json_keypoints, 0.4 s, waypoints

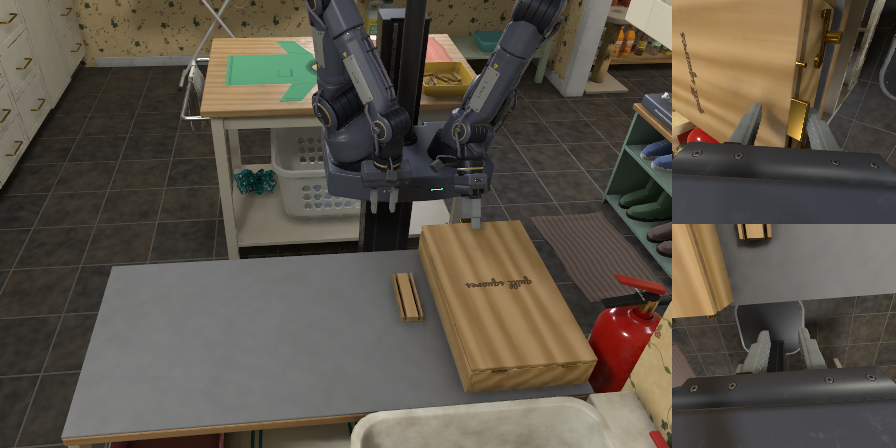R 321 -116 132, 0 0 -100, 2 -100 0, 34. L 346 104 90, 54 1 -84, -84 -1 -54, 53. Base. Camera 1399 -353 946, -78 9 -62, 10 99 2
{"right": {"points": [321.1, -116.4, 252.5, 320.5, -89.2, 132.6, 321.5, -143.0, 132.4]}, "left": {"points": [281.4, 102.4, 190.6, 315.9, 103.2, 70.1, 376.9, 103.9, 109.4]}, "base": [0.0, 0.0, 0.000]}

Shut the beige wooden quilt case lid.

{"right": {"points": [321.2, -116.4, 252.4, 320.6, -89.2, 132.5, 321.5, -143.0, 132.4]}, "left": {"points": [282.3, 102.3, 183.7, 316.9, 103.2, 63.2, 377.8, 104.0, 102.4]}}
